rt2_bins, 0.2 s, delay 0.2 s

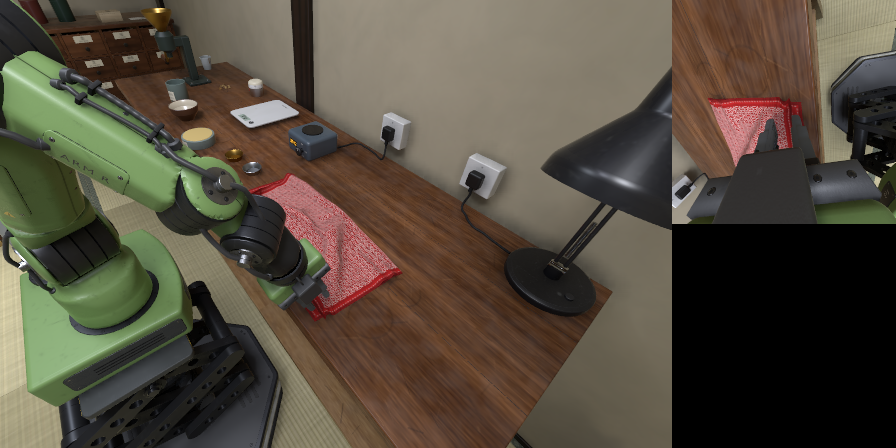R 307 -262 833, 37 -1 -93, -93 2 -37, 23. Camera 132 -516 1295, 47 56 -68, 78 -62 3

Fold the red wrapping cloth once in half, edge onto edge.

0 135 162 135 129 137 133 65
